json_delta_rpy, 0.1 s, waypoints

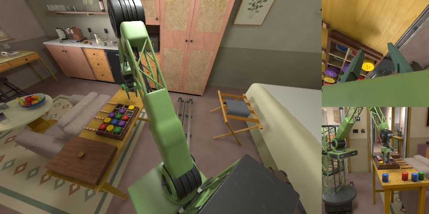R 816 -107 100, 0 0 -100, -8 -100 0, 64. Base. Camera 7 147 754, 58 -42 -70, -59 -81 0

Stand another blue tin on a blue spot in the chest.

{"arm": {"position": {"x": 35.9, "y": -71.6, "z": 0.3}, "rotation": {"roll": 0.1, "pitch": -0.1, "yaw": 0.0}}, "base": {"forward": -0.1, "left": 0.0, "turn_left": 0.0}}
